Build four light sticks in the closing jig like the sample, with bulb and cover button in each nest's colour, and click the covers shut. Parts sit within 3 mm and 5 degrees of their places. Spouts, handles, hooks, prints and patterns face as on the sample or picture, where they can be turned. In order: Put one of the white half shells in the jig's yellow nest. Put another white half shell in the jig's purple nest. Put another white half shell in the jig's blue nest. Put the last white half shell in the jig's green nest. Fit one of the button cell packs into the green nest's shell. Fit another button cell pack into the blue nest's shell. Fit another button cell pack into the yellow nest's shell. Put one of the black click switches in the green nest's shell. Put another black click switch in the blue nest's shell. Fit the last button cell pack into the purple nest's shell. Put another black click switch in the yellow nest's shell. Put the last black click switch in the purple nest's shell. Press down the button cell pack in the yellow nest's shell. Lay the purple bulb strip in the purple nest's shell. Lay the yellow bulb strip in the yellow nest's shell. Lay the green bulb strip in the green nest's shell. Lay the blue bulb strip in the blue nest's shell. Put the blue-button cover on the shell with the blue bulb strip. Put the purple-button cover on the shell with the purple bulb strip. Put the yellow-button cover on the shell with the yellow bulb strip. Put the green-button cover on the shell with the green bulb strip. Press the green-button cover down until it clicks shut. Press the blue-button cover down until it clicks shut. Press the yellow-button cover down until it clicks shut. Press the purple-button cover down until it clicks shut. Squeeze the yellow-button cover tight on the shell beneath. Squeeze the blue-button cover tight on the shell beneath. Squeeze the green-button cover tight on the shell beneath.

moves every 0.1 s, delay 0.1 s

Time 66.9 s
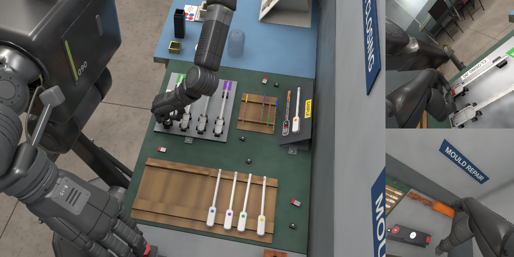C553 R469653320500600500593500464096t515488623i521606624m504606625r487607622l472604602e372628318 L482771463498600493598500480003t518467607i518442609m507456565r490459558l478459553e523681519

L501502500
L501503500
L500503501t500497499i500504498
Lt500499499i500501499
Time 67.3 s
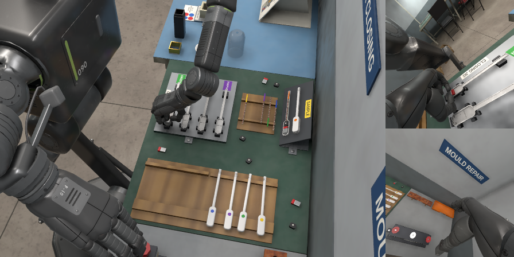C553 R469653320500600500593500464096t515488623i521606624m504606625r487607622l472604602e372628318 L483772463498600493598500480003t518467607i518442609m507455565r490457557l478459552e523681519

L501501501t500501500i500499500r500501500
Lt500502500
Lt500503500i500498500
Lt500503500i500497500
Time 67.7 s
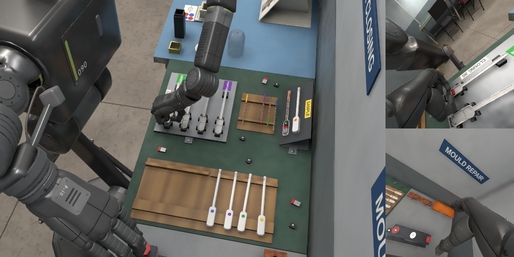C553 R469653320500600500593500464096t515488623i521606624m504606625r487607622l472604602e372628318 L483773463498600493598500480004t517468607i518442608m507455565r490458557l478459552e523681519

Lt500504500i499492500m500501501r500500501l500500501
Lt500502500m500501505r500500503l500500503
Li499496500m500501507r500501504l500501503
Lt500499500l500500503
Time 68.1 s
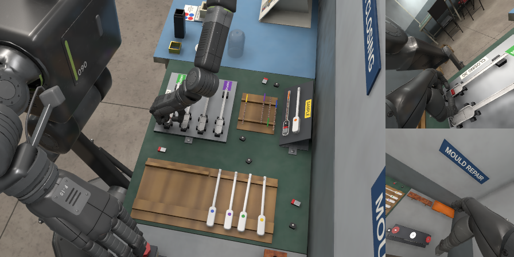C553 R469653320500600500593500464096t515488623i521606624m504606625r487607622l472604602e372628318 L483773463498600493598500480012t517472607i517434608m507456568r490459559l478459554e523681519

Li500501500m500500504r500500502
Lm500500503r500500502l501500502
L500499500r500500502
L500497500r500500502
L501494500r500500502l500500501
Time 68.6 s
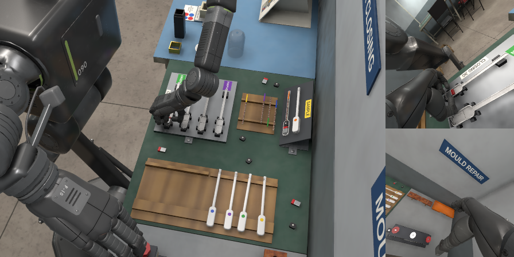C553 R469653320500600500593500464096t515488623i521606624m504606625r487607622l472604602e372628318 L483773463498600493598500480011t518471607i517435608m507457573r490459563l478460557e523681519

L503489499499499499500r500500502l500500501
L506483496498497497500t500502500i500499500
L516480489496491493500
L528480479493485488500r500501501l501501501
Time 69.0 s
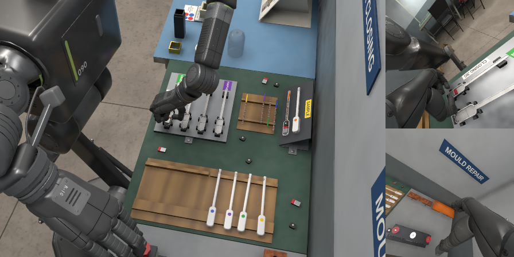C553 R469653320500600500593500464096t515488623i521606624m504606625r487607622l472604602e372628318 L484769462500600491598498482011t517471607i517435608m507457574r490459565l478460558e523679521

L540485470492479484500e502485506
L546491464492477482500
L550495460493475482500
L551498459494475483500
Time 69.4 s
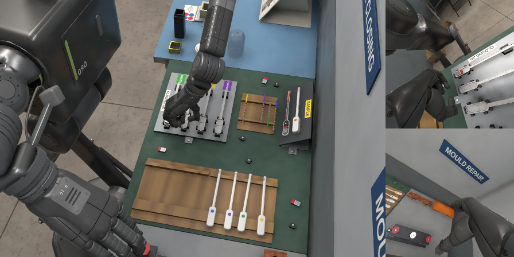C553 R469653320500600500593500464096t515488623i521606624m504606625r487607622l472604602e372628318 L498763451523596485597478508013t517473607i517434608m507457574r490460566l479461559e524674523

L551499459494475486500
L552500459494475488500
L553500458494475490500
L553501459494477493500
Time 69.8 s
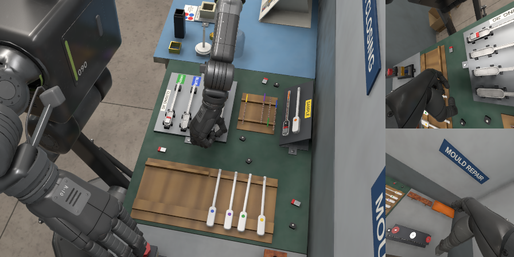C553 R469653320500600500593500464096t515488623i521606624m504606625r487607622l472604602e372628318 L520762435546588490582461542013t517473607i517434608m507457574r490460566l479461559e526676516

L553501459493478496500e505509471
L554502460491479498500e504509470
L554504459489481499500e502511470
L553508462487483500500e500515469
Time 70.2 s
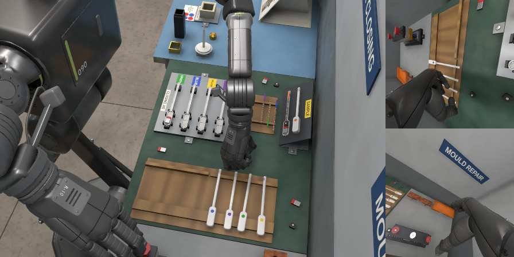C553 R469653320500600500593500464096t515488623i521606624m504606625r487607622l472604602e372627318 L538762420554584498564461566013t517473607i517434608m507457574r490460566l479461559e528680504

L552512463485484501500
L548515466483485502500
L541517471482487502500
L534517477483489501500
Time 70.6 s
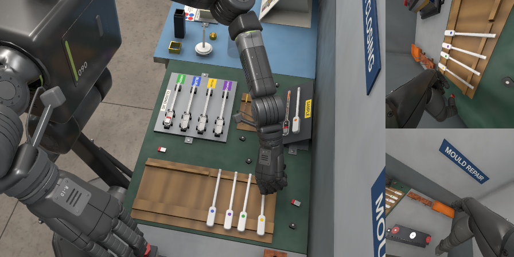C553 R469654320500600500593500464096t515488623i521606624m504606625r487607622l472604602e372628318 L561766403553585494545478587013t517473607i517434608m507457574r490460566l479461559e527687492

L525515484485492499500
L517511490488494499500
L510507496493496499500
L505504499496498499500
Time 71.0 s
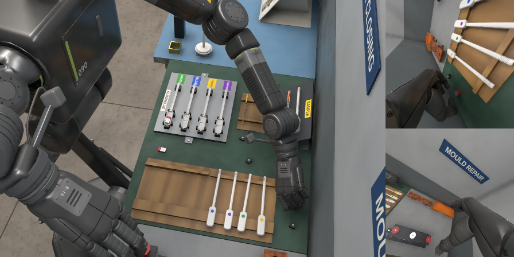C553 R469654319500600500593500464096t515488623i521606624m504606625r487607622l472604602e372628318 L572772394553583484533497594013t517473607i517434608m507457574r490460566l479461559e523696485

hold
hold
L500499500
hold
hold
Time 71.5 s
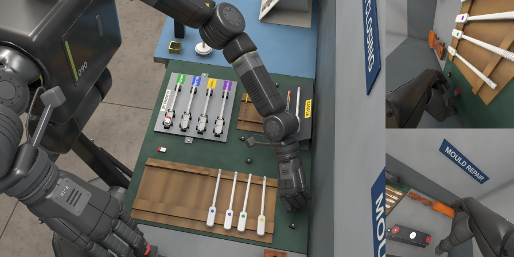C553 R469654320500600500593500464096t515488623i521606624m504606625r487607622l472604602e372628318 L574773394554582482532500595013t517473607i517434608m507457574r490460566l479461559e521698484

hold
hold
L499499501
hold
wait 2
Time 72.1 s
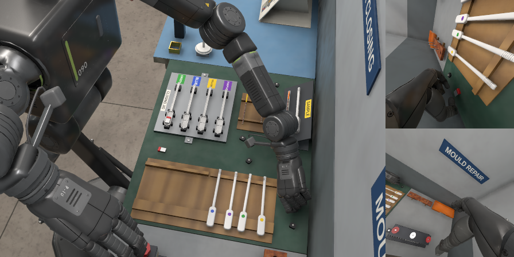C553 R469654320500600500593500464096t515488623i521606624m504606625r487607622l472604602e372628318 L573773394554582482532500595013t517473607i517434608m507457574r490460566l479461559e521698484

L500502501500499500500
L500506501500498500500
L500509501
L500509501500499500500
L500508501500499500500
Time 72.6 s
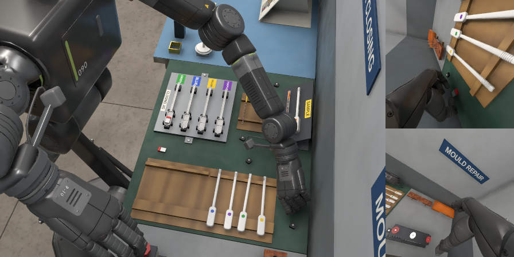C553 R469654320500600500593500464096t515488623i521606624m504606625r487607622l472604602e372628318 L573775394555582483530500595013t517473607i517434608m507457574r490460566l479461559e521699483

L500506501
L500503501
hold
hold
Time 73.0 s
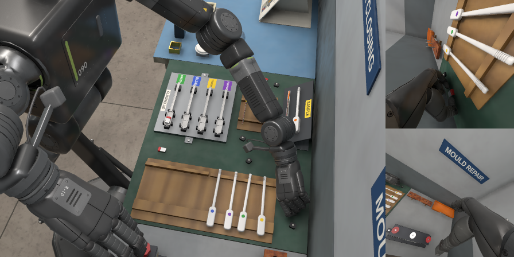C553 R469654320500600500593500464096t515488623i521606624m504606625r487607622l472604602e372628318 L573778394555582483529500596013t517473607i517434608m507457574r490460566l479461559e519700482

Lt500497500i500503500
Lt500495500i501506500
hold
Li501506500
Lt500498500i500506500
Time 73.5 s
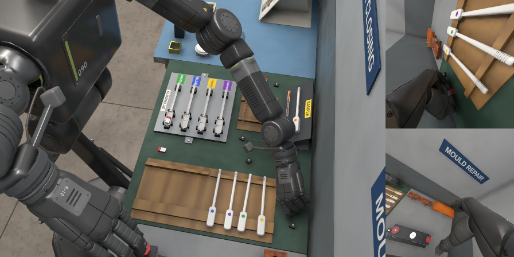C553 R469654320500600500593500464096t515488623i521606624m504606625r487607622l472604602e372628318 L573777394555582483529500596006t517468607i518439608m507457574r490460566l479461559e519700482

Li500506500
Lt500502499i500501499
Lt501499498i501502497m500500499r500499498l500500499
Lt501497498i501503497m500500497r500500497l500500497
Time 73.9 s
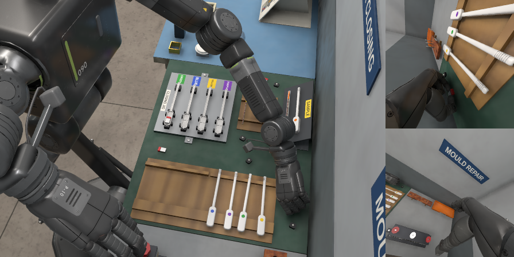C553 R469654320500600500593500464096t515488623i521606624m504606625r487607622l472604602e372628318 L573777394555582483529500596005t517469606i518442608m507457574r490460566l479461559e519700482

hold
Lt500499500i500502500m500500497r500500497
L500500500i500503499m500500497r500500497l501499498
Lm500500497r500499498
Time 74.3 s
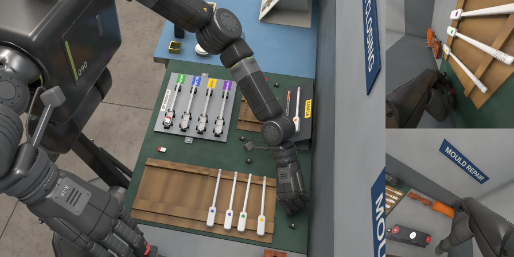C553 R469653320500600500593500464096t515488623i521606624m504606625r487607622l472604602e372628318 L574777394555582483529500596003t518467606i519442608m507456571r490460563l479461557e519700482

hold
L500500501500499501500r500499499l500500499
L499500501501498503500t500499499
L496500502502495508500t500498499m500500499r500499499
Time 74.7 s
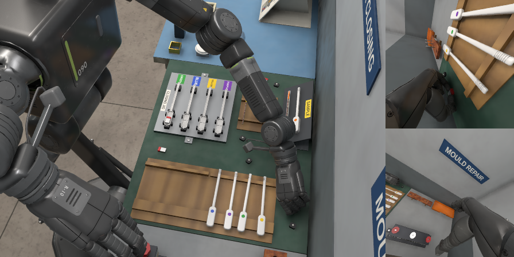C553 R469653320500600500593500464096t515488623i521606624m504606625r487607622l472604602e372628318 L573778394555582484529500596003t518468606i518442608m507456568r490459561l479460555e519700482

L492500503503491516500t500499499
L489499504504487522500e507489491
L488500505504485527500e505490489
L488500505503485527500m500500501
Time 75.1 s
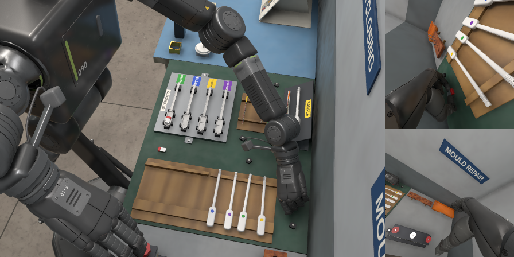C553 R469653320500600500593500464096t515488623i521606624m504606625r487607622l472604602e372628318 L569778395535593494515500599003t518467606i518442608m507456567r490459560l479460554e521697480

L488500505502485526500
L490499504501488521500
L494500504500493513500
L497499502499497507500
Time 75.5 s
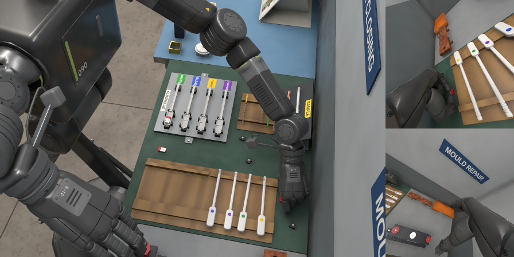C553 R469654320500600500593500464096t515488623i521606624m504606625r487607622l472604602e372628318 L564778397503600500496500600003t518467606i518442608m507456568r490459560l479460554e522696476

L499497501
L499491501500500500500
L499483503501501499500
L493476508502506500500
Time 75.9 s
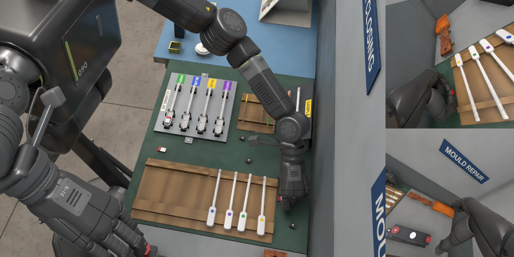C553 R469654320500600500593500464096t515488623i521606624m504606625r487607622l472604602e372628318 L563777397500600500495500600003t518467606i518442608m507456568r490459560l479460554e522696476

L483473516505512500500
L471474526507519500500e513478532
L461480535509525499500
L455487541509528498500
